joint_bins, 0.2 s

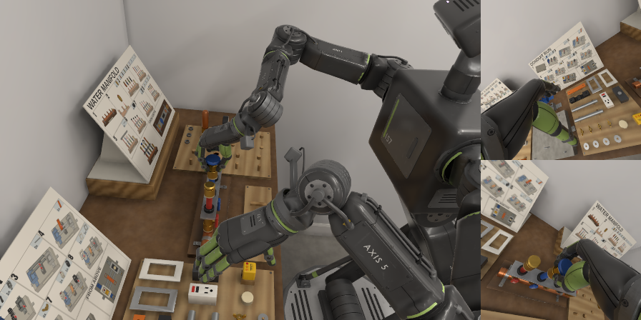R joints 102 18 -102 95 60 -84 96, 554 -45 1032, 4 -4 -100, 96 -27 5, 15, tips 15 31 124, 24 59 125, 6 62 126, -10 43 56, -22 42 51. L joints 74 59 -50 107 64 -90 39, 519 299 1112, 0 0 -100, -100 0 0, 96, tips 15 12 123, 21 -106 124, 4 -106 125, -13 -107 122, -28 -104 102. Torso joints 450. Base. Camera 584 650 1635, -11 -76 -64, -99 8 8

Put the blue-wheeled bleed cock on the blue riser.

126 128 127 128 126 129 129 0 128 128 128 128 127 127 128 128 128 128 128 128 128 128 128 128 128 128 128 128 128 128 255 128 128 128 128 128 128 128 128 128 128 128 128 128 128 128 128 128 128 128
